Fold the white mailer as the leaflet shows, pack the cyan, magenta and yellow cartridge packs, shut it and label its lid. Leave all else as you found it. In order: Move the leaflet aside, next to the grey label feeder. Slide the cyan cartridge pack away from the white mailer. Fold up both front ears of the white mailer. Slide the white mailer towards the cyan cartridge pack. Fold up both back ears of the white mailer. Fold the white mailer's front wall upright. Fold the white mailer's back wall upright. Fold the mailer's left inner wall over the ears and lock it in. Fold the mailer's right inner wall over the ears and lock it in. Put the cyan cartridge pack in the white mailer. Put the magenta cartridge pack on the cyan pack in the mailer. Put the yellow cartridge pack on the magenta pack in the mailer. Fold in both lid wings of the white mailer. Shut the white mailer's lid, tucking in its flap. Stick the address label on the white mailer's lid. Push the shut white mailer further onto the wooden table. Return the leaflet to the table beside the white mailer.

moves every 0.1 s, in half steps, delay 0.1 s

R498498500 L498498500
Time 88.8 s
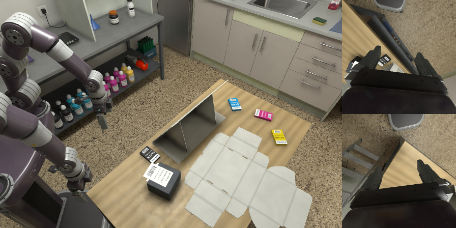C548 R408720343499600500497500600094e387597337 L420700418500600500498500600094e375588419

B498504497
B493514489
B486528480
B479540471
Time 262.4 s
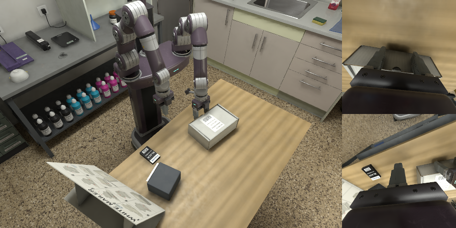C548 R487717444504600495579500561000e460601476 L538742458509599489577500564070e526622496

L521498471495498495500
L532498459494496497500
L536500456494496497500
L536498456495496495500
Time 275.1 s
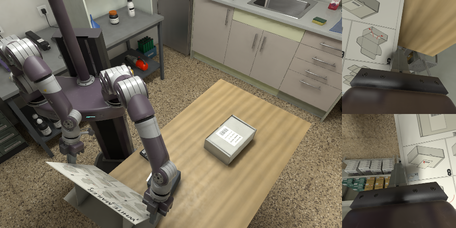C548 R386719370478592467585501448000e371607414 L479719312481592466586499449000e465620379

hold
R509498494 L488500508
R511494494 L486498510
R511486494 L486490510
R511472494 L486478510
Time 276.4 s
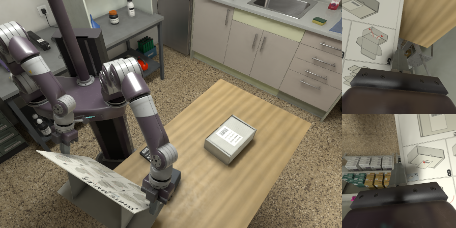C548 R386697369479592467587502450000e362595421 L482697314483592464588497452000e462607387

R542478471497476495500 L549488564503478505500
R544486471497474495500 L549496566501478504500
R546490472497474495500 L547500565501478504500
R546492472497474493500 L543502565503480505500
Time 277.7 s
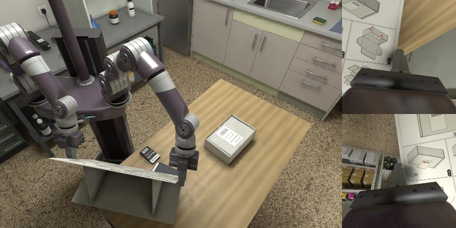C548 R398693360490592463598502478000e365595418 L506693335494592461598498480000e469600401

B497502530
B496502542
L484502507 B495503552
B495503561
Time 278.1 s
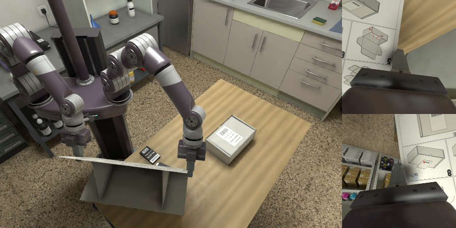C548 R406693363493592463599502486000e369595417 L516693347497592460599498488000e474600409

B494504569
B493504575
B492504577
B492504578
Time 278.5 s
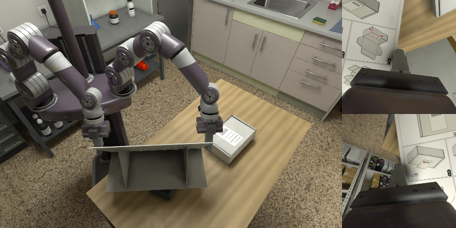C548 R426693371500592462600502506000e379595417 L536693377505592461600498508000e484600430

B493504578
B493503575
B493503569
B494503562
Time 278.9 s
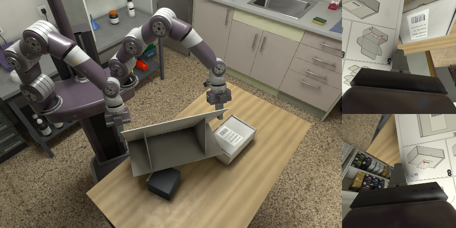C548 R446693386509592463596503528000e389595420 L552693417514592463595498530000e488600456

B495503553
B496503543
B497502531
B498501518
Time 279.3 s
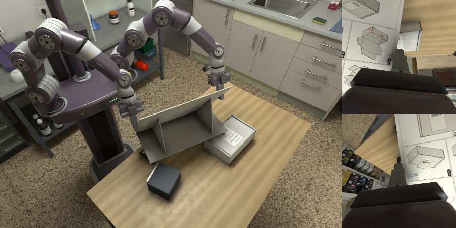C548 R458693399515592465590503543000e396595424 L557693447519592465589498545000e488600475

hold
hold
hold
hold
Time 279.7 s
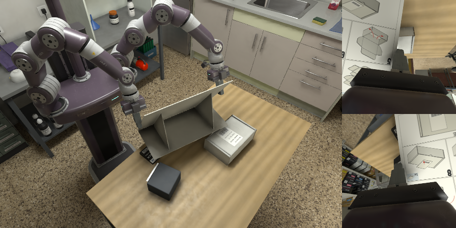C548 R460693402516592465589502546000e398595424 L558693452521592466588498548000e488600479

hold
hold
hold
hold
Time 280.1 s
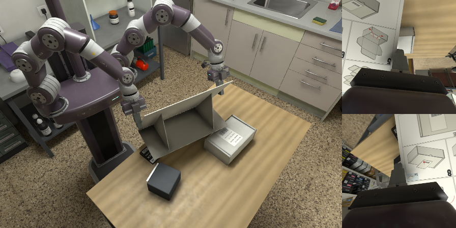C548 R460693402516592465589503546000e398595425 L558693452521592466588498548000e488600479

R519490507499494494500 L484500507499498504500
R529490507499488494500 L485502526499492504500
R543490510501482494500 L485502550499486504500
R553490512501476494500 L484502566499482506500
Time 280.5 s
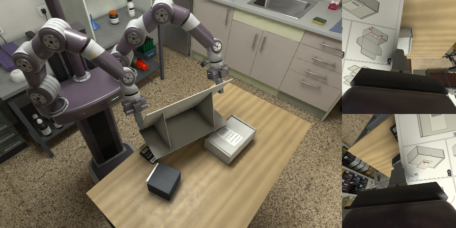C548 R462693402517592466586503550000e399595425 L558693457522592467585498552000e488599480

R558490515499474494500 L483500572499480506500
R560490515499474492500 L483502574499478504500
R562490515499474492500 L481502572501478504500
R562492515499476494500 L478502567501478504500
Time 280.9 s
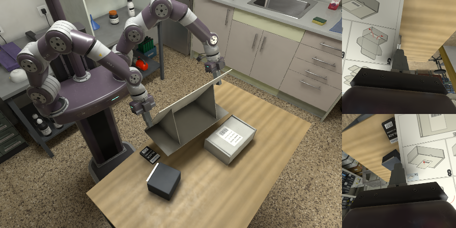C548 R472693403523592469577503564000e403597424 L558693474528591470576499565000e486598487

R552498515501480494500 L480508553501482504500
R540506515501484492500 L481516535501488506500
R526526511 L483536513
R517544509 L484554499499500504500
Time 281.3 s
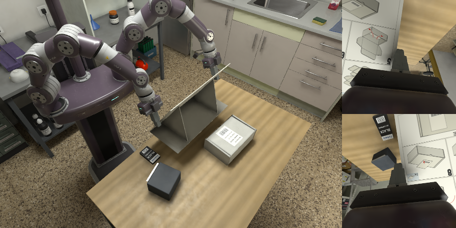C548 R481695405526592472569502573000e409601424 L556695485530592474567498574000e484597492

R511556508 L487566492
R510560510 L485570491
R510556510 L485566491
R510550510501496494500 L485558491
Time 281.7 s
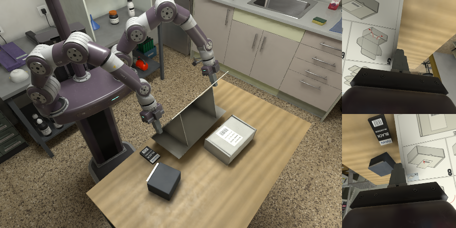C548 R481708405526592472569503573000e414607423 L556709485530592475567498574000e490603493

R508538510 L486546489
R508528510 L484536489
R510518510 L485526491
R510510510 L483520491
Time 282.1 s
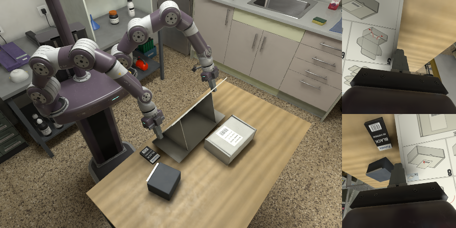C548 R481718405526592472568503573000e418614423 L556718485530592475567498574000e494609494

R510500510 L486512489
L484506489
hold
hold
R500496500 L494506499
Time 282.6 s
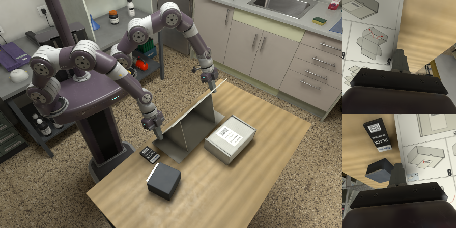C548 R481719405527592472568502573000e418615423 L556719485531592475567498574000e495610494

R490494490501498494510 L504504511497502504510
R479490480501500496507 L512498523500502502507
R473482481500500498514 L513486527500502502516
R462466483 L512466535500500500500
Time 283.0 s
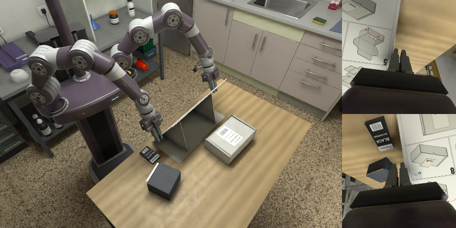C548 R480718402529592473568501574004e416614422 L558720488529592474568500574004e496612495

R457452488500500500536 L505450540500500500536
R455444490 L502442543
R453444490500500500518 L502442543500500500518
R455444490 L504442543
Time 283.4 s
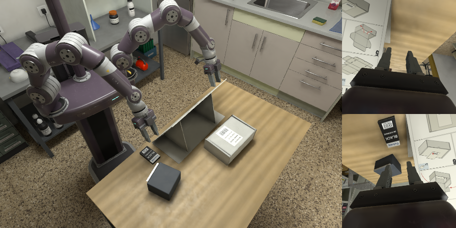C548 R472709400529592473568500574042e408605421 L560711495528592474568500573041e494609499

R459448491 L503448539
R473466493 L500466524
hold
R496498499
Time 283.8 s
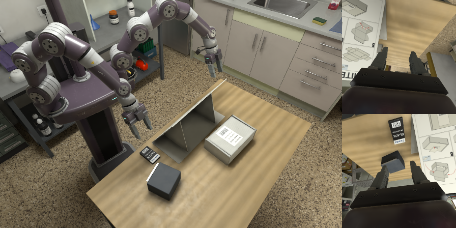C548 R464699398530592473567500574060e399597420 L561701503529592473568500574059e491605502

hold
L498498500
hold
R496498499
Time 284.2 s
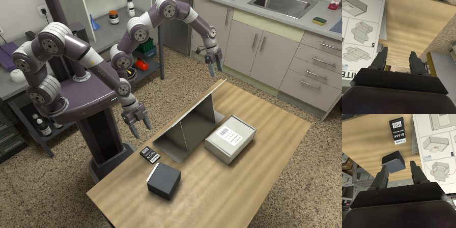C548 R464699398529592473568500574060e399597420 L561701503528592474568500574059e491605502

R494498499 L496496499
hold
hold
R498498500
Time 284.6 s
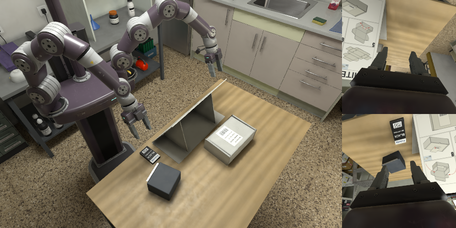C548 R464699398529592473568500574060e399597420 L561701503528592474568500574059e490605502

hold
hold
hold
hold
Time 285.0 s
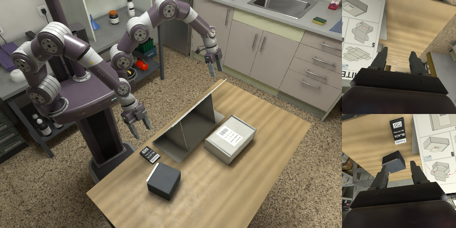C548 R464699398529592473568501574060e399597420 L561701503528592474568500574059e490605502

hold
hold
hold
hold
